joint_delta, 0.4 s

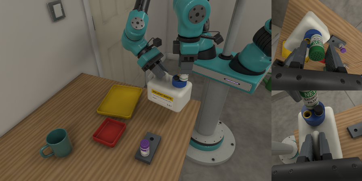R joints -11 39 91 41 55 -109, 608 -29 208, -8 79 -60, 100 10 0, 15. L joints -27 33 97 -21 61 168, 599 63 268, 0 0 -100, 78 63 0, 42. Camera 1104 337 606, -54 -57 -62, -70 71 -6

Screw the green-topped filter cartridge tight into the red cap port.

R501500500502501499486 L500500500500500496490
